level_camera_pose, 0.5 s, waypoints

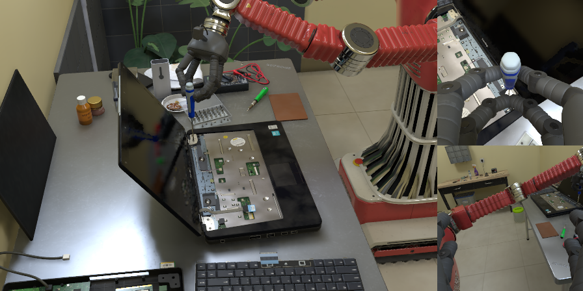R 309 514 1675, 4 12 -99, -99 13 -2, 126, tips 18 -74 147, 18 74 147, -18 74 147, -18 -74 147. L -74 679 1096, -32 71 -62, -89 0 46, 12, tips 19 14 145, 18 -15 146, -18 -5 145, -18 4 145. Camera 1582, -2 60 80, 100 3 0
R577629669504512401401513498126t500500500i500500500m500500500r500500500 L481670524468571438411500546012t500500500i500500500m500500500r500500500

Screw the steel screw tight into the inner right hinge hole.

L484670524449569449428498570000t500468480i499546466m500542464r500458464
